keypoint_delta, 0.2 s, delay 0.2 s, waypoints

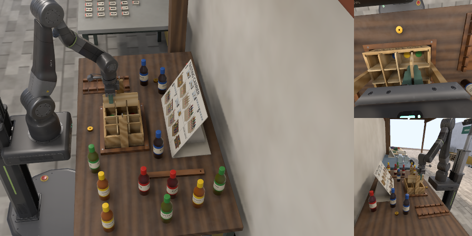R -273 1348 1448, -1 100 0, -16 0 99, 5. Base. Camera 1500, 3 71 70, 100 -4 0

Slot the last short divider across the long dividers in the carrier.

R508513501489501503491501494 B501500500
